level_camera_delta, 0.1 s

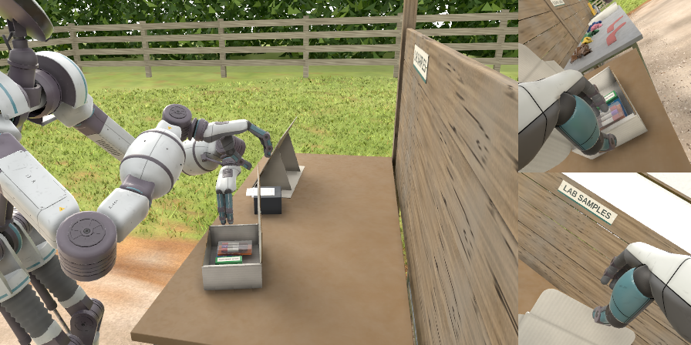R -21 397 1215, 57 82 1, 82 -57 2, 48, tips 21 24 153, 30 92 154, 6 93 154. L -133 642 1334, 1 99 -15, -2 15 99, 48, tips 22 -24 153, 29 -92 155, 5 -93 155. Base. Camera 758, -1 34 94, 100 3 0

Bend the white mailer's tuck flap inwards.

R500504500500500500499t500502500i500499500m500499500 L500504500500500500498t500498500i500502500m500502500 B500500500
